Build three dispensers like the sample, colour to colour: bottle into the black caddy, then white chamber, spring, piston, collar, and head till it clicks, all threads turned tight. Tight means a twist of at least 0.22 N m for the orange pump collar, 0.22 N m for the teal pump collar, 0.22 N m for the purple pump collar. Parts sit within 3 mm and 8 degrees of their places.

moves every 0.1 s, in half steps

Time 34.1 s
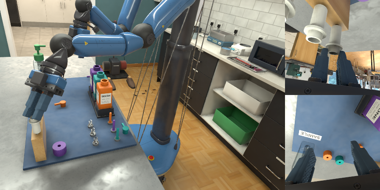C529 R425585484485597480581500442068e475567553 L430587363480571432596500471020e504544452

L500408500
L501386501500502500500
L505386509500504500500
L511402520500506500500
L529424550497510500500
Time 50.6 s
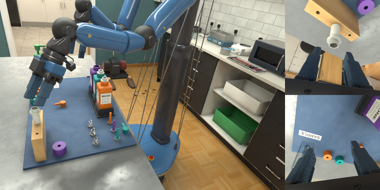C529 R425585484485597480581500442068e475567553 L425584376466582453580499440045e506546453

L496512493467500526500
L494518494478500518500
L496520496491500505471
L496516496
L499512499
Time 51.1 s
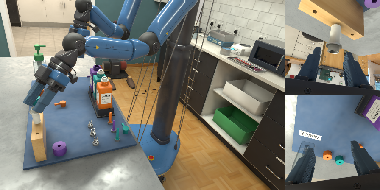C529 R426585484485597479581500442068e475567553 L424589374458571443580499440045e511553458

hold
L501500501
hold
hold
hold
L500500500500500500495
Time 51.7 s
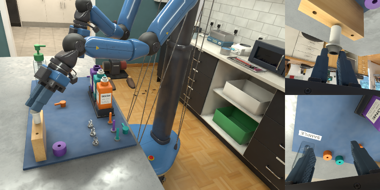C529 R426585484485597479581500442068e475567553 L425589375458571443580499440020e511553458

hold
hold
L500472500
L500440500
L500404500
